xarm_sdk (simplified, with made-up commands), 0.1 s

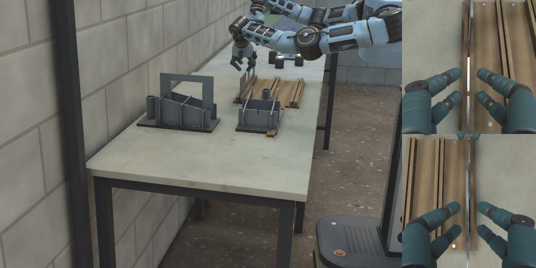R 550 -324 200, 5 47 -88, 99 -10 0, 21, tips 19 -19 131, 19 19 131, -19 19 131, -19 -19 131. L 572 -122 132, -6 -60 -80, -99 11 0, 19, tips 18 18 130, 19 -17 131, -19 -18 130, -19 18 130. Base. Camera 452 1984 597, 13 -93 -35, -99 -14 1
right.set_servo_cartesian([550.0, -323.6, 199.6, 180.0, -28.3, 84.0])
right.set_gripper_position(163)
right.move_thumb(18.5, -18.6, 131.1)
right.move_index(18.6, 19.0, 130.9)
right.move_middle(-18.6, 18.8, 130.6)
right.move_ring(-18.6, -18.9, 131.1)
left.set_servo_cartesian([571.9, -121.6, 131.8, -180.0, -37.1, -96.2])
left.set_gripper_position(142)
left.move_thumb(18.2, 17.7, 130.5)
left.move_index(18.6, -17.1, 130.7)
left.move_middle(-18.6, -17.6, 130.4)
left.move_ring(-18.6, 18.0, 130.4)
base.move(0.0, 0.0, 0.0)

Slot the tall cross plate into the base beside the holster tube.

right.set_servo_cartesian([550.2, -323.6, 199.4, 180.0, -28.3, 84.0])
right.set_gripper_position(166)
right.move_index(18.6, 19.3, 131.0)
right.move_middle(-18.6, 19.1, 130.7)
left.set_servo_cartesian([572.5, -122.1, 99.3, -179.9, -37.1, -96.3])
left.set_gripper_position(58)
left.move_thumb(18.1, 11.9, 128.9)
left.move_index(18.6, -7.7, 127.5)
left.move_middle(-18.6, -9.1, 127.8)
left.move_ring(-18.6, 9.5, 127.8)
